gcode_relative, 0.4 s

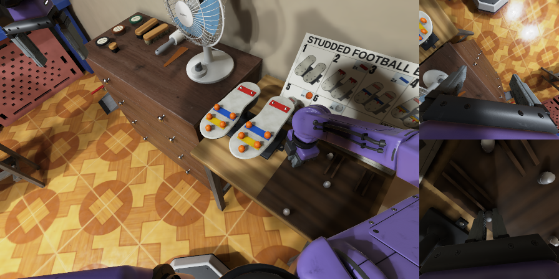R 426 -469 22, 0 0 -100, -99 -17 0, 17. L 588 100 417, 0 0 -100, 0 100 0, 94. Base. Camera 111 -238 681, 56 5 -83, -10 -99 -13

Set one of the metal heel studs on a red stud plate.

T1 G91 G1 X0.6 Y-0.3 Z18.8 A0.0 B0.0 C0.0 S0.0
